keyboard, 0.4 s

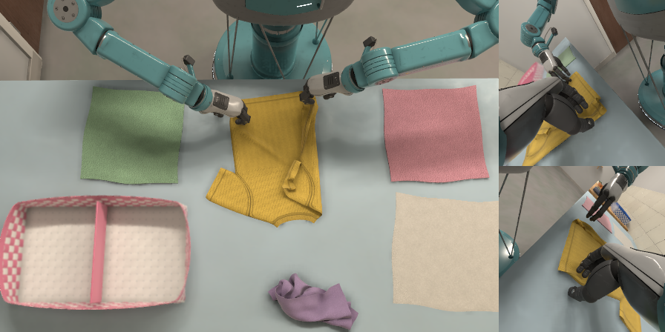R -54 1247 435, 2 100 0, 98 -2 -18, 33, tips 15 23 125, 21 70 125, 4 70 125. L 174 1206 472, 0 100 0, 100 0 6, 22, tips 15 -28 124, 21 -65 125, 4 -66 125. Base. Camera 2042, 0 97 23, 100 0 0

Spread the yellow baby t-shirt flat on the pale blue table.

R> middle 1 0 1 L> a6 f10 s14 e5
